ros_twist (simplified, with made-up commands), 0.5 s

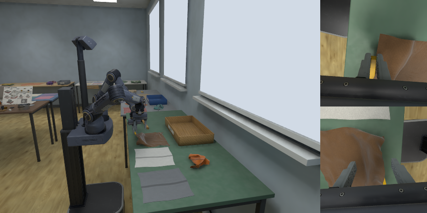R 404 -171 142, 0 1 -100, -100 -2 0, 70. L 366 -2 42, 1 -7 -100, 99 17 0, 11. Base. Camera 312 -1622 688, 17 95 -25, 99 -17 0

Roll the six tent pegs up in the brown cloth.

right_twist: {linear: {x: 0.000, y: 0.000, z: 0.000}, angular: {x: 0.00, y: 0.00, z: 0.00}}
right_gripper: {position: 0.070}
left_twist: {linear: {x: 0.013, y: 0.000, z: 0.000}, angular: {x: 0.06, y: 0.01, z: -0.25}}
left_gripper: {position: 0.009}
cmd_vel: {linear: {x: 0.000, y: 0.000}, angular: {z: 0.000}}
